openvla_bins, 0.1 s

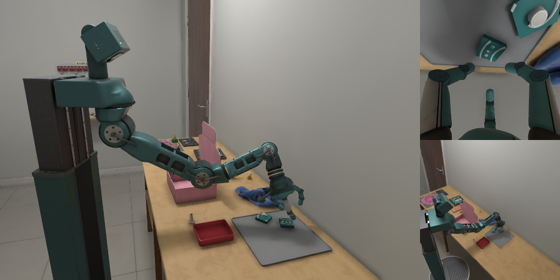R 314 265 1031, 45 80 39, 12 -49 87, 66, tips 0 -41 153, 35 20 152, -36 21 152. Base. Camera 1420, 2 -96 -29

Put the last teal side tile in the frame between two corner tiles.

128 129 127 130 150 132 113 128 128 128 128 128 128 128 128 128 128 128 128
